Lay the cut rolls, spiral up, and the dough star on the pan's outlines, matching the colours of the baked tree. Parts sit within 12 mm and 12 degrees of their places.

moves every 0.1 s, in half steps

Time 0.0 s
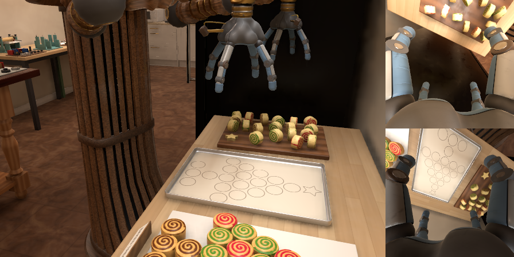C522 R537558491500600500560500580195t500390679i609500679m500609679r391500679e452500431 L601559614500600500440500420195t500610679i610500679m500390679r390500679e537500534

R499498503 L499500503
R499494503 L499496503
R499484503e503488501 L499484503e500488500
R499470503e503474501 L499470503e500474500
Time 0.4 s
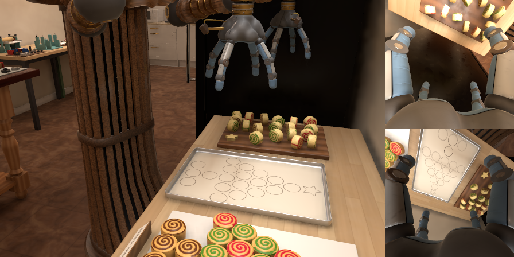C522 R537556491500600500560500580195t500390679i609500679m500609679r391500679e452499432 L601557614500600500440500420195t500610679i610500679m500390679r390500679e537499534

R497458503e503468501 L499458503e500466500
R497458503e504470500 L497460503e502470499
R498456501e504464500 L497458503e502466499
R501456502e504460500 L499456503e502460499
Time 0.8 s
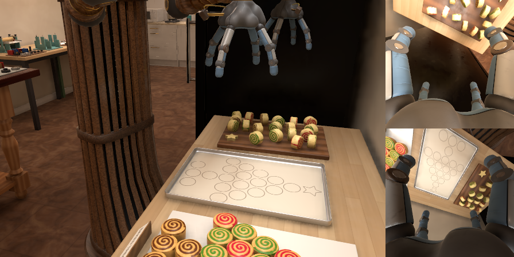C522 R537546491500600500560500580195t500390679i609500679m500609679r391500679e453490432 L601547615500600500440500420195t500610679i610500679m500390679r390500679e537490534

R499456503e503460501 L499454503e500460500
R499464503e503466501 L499464503e500468500
R499468503e503472501 L499470503e502472499
R499466503e504470500 L499466503e502470499
